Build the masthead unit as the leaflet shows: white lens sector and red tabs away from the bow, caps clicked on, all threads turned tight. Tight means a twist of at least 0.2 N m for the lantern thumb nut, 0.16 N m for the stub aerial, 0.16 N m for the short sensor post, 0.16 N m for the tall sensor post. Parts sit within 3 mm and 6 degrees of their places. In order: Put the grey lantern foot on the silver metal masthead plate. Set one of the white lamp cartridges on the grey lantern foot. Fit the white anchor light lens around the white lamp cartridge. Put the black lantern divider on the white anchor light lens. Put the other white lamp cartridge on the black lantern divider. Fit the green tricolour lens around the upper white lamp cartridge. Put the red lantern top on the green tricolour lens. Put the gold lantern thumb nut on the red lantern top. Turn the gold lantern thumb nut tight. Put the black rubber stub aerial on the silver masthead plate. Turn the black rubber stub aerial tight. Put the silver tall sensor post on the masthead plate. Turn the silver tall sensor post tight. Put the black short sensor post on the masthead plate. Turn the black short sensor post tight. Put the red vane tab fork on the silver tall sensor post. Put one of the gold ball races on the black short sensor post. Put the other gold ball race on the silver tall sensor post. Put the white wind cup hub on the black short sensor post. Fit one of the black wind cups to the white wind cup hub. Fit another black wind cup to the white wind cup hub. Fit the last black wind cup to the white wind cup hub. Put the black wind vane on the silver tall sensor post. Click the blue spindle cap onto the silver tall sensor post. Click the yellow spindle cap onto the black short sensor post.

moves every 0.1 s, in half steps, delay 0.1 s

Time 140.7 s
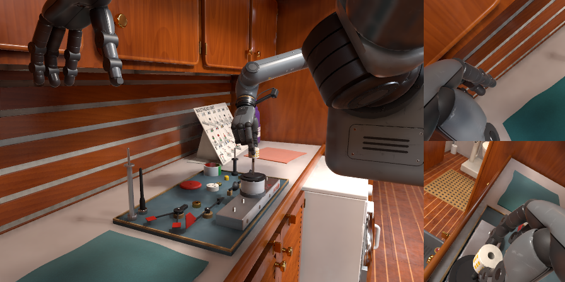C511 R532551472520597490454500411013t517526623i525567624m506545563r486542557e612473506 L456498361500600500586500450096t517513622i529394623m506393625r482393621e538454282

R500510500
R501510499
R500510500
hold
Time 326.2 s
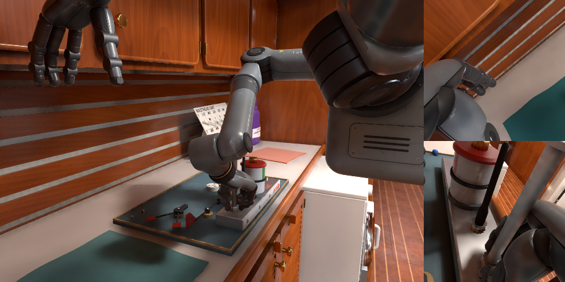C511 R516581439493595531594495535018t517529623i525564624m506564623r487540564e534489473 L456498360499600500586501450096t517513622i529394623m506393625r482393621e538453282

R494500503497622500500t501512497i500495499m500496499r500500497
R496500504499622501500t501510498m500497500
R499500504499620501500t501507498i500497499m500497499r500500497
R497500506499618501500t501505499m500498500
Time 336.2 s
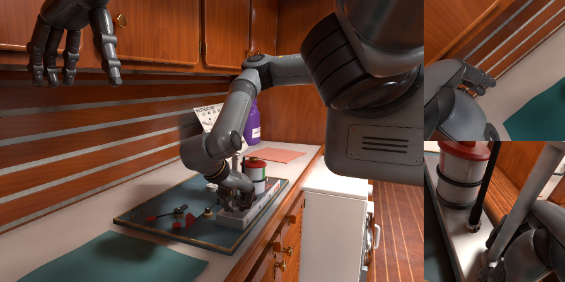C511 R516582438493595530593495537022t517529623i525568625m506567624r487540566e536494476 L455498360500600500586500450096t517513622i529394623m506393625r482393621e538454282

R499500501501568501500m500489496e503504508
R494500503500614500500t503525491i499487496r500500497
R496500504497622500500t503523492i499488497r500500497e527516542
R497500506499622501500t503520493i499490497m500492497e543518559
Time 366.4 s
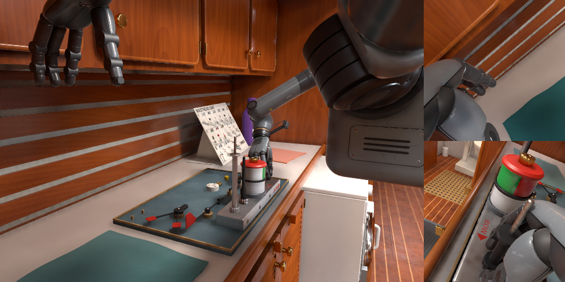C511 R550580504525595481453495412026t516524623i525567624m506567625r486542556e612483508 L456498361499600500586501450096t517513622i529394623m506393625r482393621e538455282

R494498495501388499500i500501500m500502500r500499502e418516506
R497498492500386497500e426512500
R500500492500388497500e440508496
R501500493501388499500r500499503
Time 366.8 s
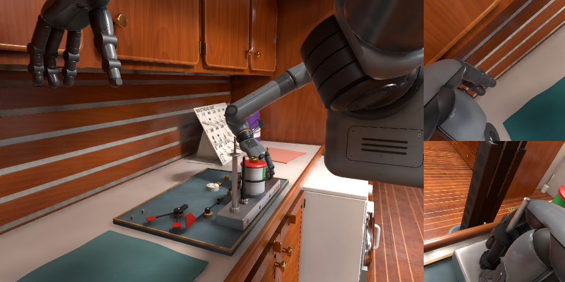C511 R549580503530595505532495405027t516524623i525568624m506569625r487542558e595486510 L455498361500600500586500450096t517513622i529394623m506393625r482393621e538455282

R504500493501388499500t501500500i500501500r500499505
R503500494501388499500r500499506e476494497
R504500496501388499500t501501501m500499500r500500506
R505500494501386499500t501509498i500496499m500495498r500500503
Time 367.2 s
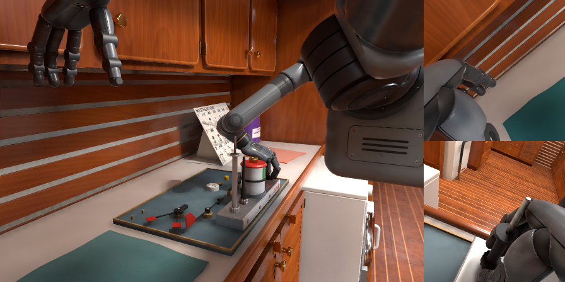C511 R549580503517595526591496459028t517524623i525568624m506569625r487540564e587487509 L455498361500600500586500450096t517513622i529394623m506393625r482393621e538455282

R504498496501438499500t500501500i500499500m500497500r500500502
R500498500500530500500t500505499i500499500m500498499
R496502504501596501500t501517495i499493498m500493497r500500498e490506499
R495504506500618500500t503529489i499487496m500487494r500500497
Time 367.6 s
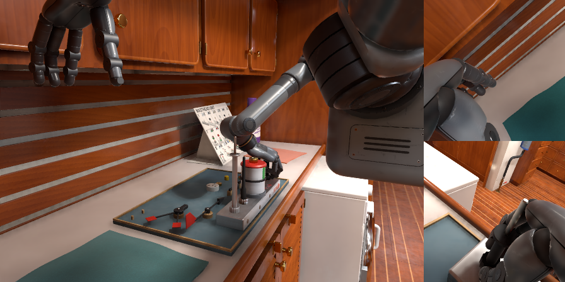C511 R549580503512595529596496474021t517528623i525567624m506565624r487540566e588486509 L456498360499600500586501450096t517513622i529394623m506393625r482393621e538454282

R497502506499624501500t504529488i499487496m500487495
R500502506499624501500t504525490r500500497e534502505
R504502504499622501500t504522492i499490497m500486495r500500497
R509506505499622501500t502512496i500494498m500491496e564490502
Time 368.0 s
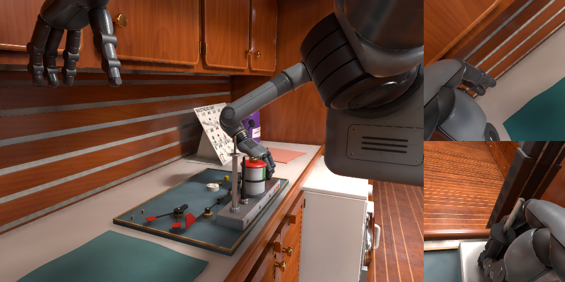C511 R548579503530595509540496408007t518539620i525562623m506563624r487540562e590487510 L455498361500600500586501450096t517513622i529394623m506393625r482393621e538454282

R509506505499624501500t500506499i500497500m500495498r500500497e578484499
R510508504499622501500t500502500i500500501m500497499e590476491
R511508502499622501500t500501500i500501500m500498499
R513508501499622501500t499496501i500504500m500502500r500500503
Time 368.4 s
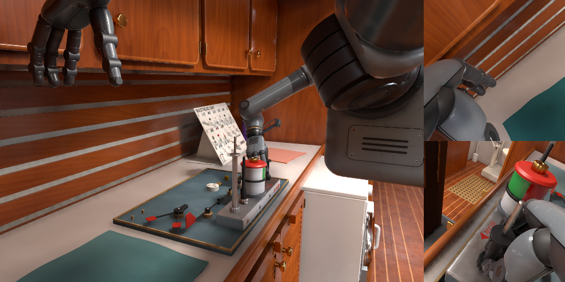C511 R548579504525595483454496411008t518537621i525561623m506562623r487540559e606483509 L455498361500600500586500450096t517513622i529394623m506393625r482393621e538454282

R510508498497570500500t499490502i501506501m500506501r500499506
R504508496499474499500t499488503i501506502m500506502
R497510494499406499500t500486503i500504501m500505501r500500505e415528524
R494510495499382499500t499487502
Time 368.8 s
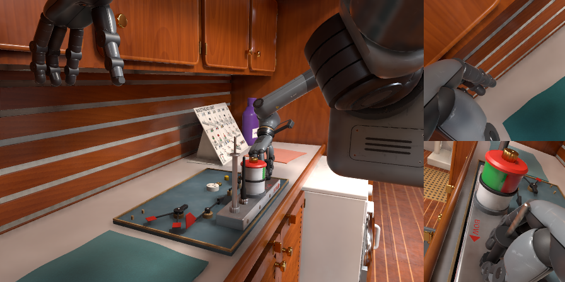C511 R550579504521595478437496422022t517530623i525568625m506568625r487539565e617481507 L456498360499600500586501450096t517513622i529394623m506393625r482393621e538455282

R493502496500378497500t500495501
R497498492500376497500t500501500
R501498490501378499500m500499500e424512500
R501500490501378499500e436500495
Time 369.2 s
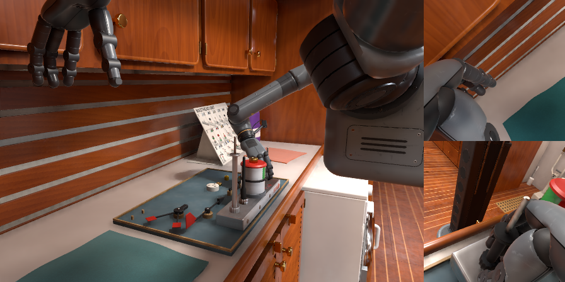C511 R549580504531595502521495402029t517523624i526569625m506569625r487540567e597487510 L455498361500600500586500450096t517513622i529394623m506393625r482393621e538454282

R501498493503378497500
R503500494503378497500
R504500496500378497500t500501500
R507500496500378497500t501511498i500495499m500495499r500500498e500492500
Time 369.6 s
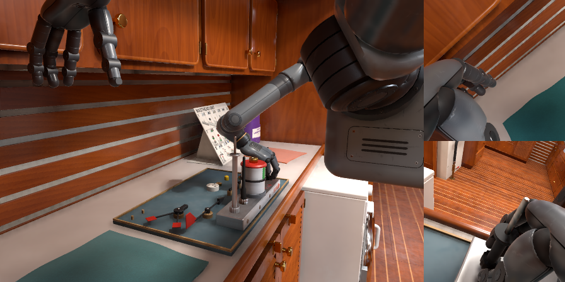C511 R549580503518595526589496455027t517525624i525569625m506568625r487540567e588487509 L455498361500600500586500450096t517513622i529394623m506393625r482393621e538455282

R505500494501430499500t500502500i500498500m500498500r500501500e500492500
R500500497501526501500t500508498i500496499m500496499r500500499e493500499
R496502502500594500500t501517495i499492498m500492497r500500497
R495502506499618501500t502520493i499491497m500492496
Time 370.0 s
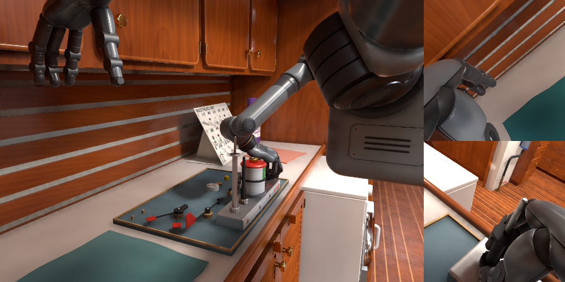C511 R549580503512595530596496474019t516529623i525565624m506565624r487540566e587486509 L456498360499600500586501450096t517513622i529394623m506393625r482393621e538454282

R497502509499624501500t503520494i499491498m500492497r500500497e519506504
R502502507499622501500t503515495i499492498r500500497e533496503
R503502506500622503500t503513497i499493499m500493498
R504502507500622503500t503510498i500495499m500496499r500500497
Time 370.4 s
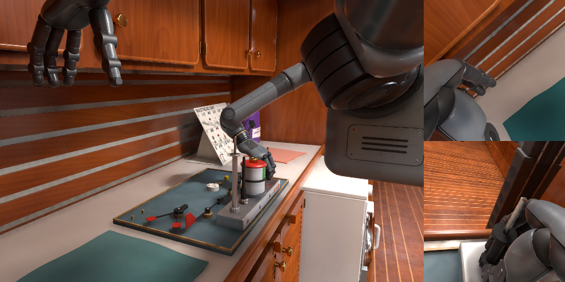C511 R549580503531595509540496408016t516531623i525564624m506564624r487540562e590487510 L455498361500600500586500450096t517513622i529394623m506393625r482393621e538454282

R506502505499622501500t502507498i500498499m500498499r500500497
R507504504499622501500t502505499i500499500m500499500e587474491
R509504503500622503500t501503499i500499500r500500499
R509502503500622503500t500501500i500499500m500499500r500500502
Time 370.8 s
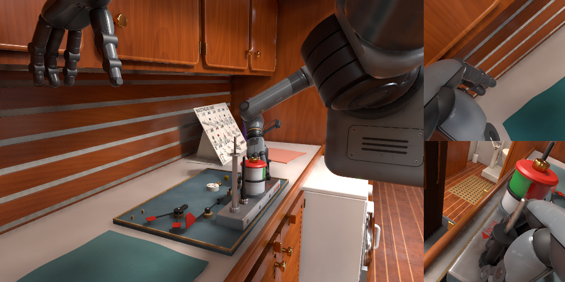C511 R549580504526595482453496412018t516530623i525564624m506563624r487540558e606484509 L455498361500600500586500450096t517513622i529394623m506393625r482393621e538455282

Rt499500500i500501500m500501500
R503502497500480500500t500499500m500502500
R496504496499414499500t501498500i500502500m500502500
R493504496499392499500t501498500i500502500e406528522
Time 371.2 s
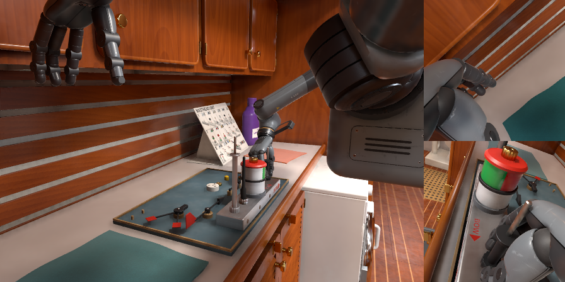C511 R550580504520595477435496424021t516528623i525566624m506566624r487540560e617481507 L456498360499600500586501450096t517513622i529394623m506393625r482393621e538455282

R496502496500388497500t500498500m500501500e408522513
R498498493501390499500
R500498492501388499500
R500498492501390499500r500500501e436506498
